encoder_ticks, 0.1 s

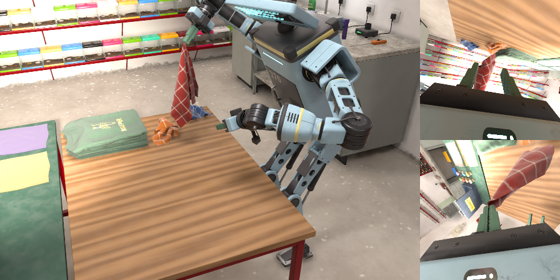R joints 153 31 -90 107 85 -74 -14, 525 -53 1253, 69 26 -68, -70 0 -71, 2. L joints 75 71 -51 116 120 -49 -50, 472 209 993, 22 -84 -50, 97 26 0, 50. Torso joints 417. Base. Camera 990 1420 1693, -30 -81 -50, -93 36 -2
3786,2402,1027,3268,3021,1211,1886,2,2901,2853,1463,3366,3413,1495,1485,50,417,0,0,2048

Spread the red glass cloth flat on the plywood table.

3786,2402,1027,3269,3020,1211,1887,0,2901,2853,1463,3366,3413,1495,1485,50,417,0,0,2048
